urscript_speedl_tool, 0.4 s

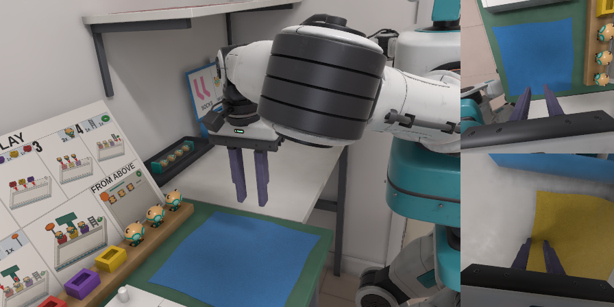R 209 444 1145, 0 100 0, 46 0 89, 32. L 16 353 594, 4 100 8, -90 0 45, 33. Base. Camera 459, -3 40 92, 100 8 0

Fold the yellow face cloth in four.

speedl(in_tool([0.001, 0.013, 0.003, 0.00, 0.00, 0.00]), a=5) # right
rq_move(211) # right
speedl(in_tool([0.000, 0.000, 0.000, 0.00, 0.00, 0.00]), a=5) # left
rq_move(189) # left
set_base([0.000, 0.000, 0.000])
